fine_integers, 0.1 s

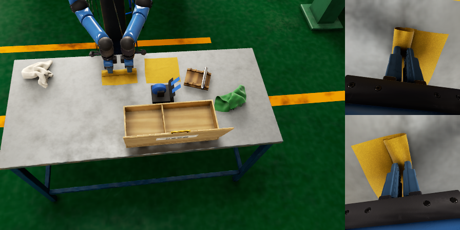R 447 -61 893, 0 0 -100, -100 7 0, 10. L 455 52 894, -1 0 -100, 100 -8 0, 10. Base. Camera 1540 1 2312, -46 15 -88, 18 98 8
44745,-6138,89318,-21381,23010,20,1023,45503,5156,89368,-23068,-21306,88,1027,0,0,0

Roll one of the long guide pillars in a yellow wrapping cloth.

44978,-6184,89189,-21373,23013,-2,1014,45722,5137,89241,-23083,-21318,77,1014,4,5,1
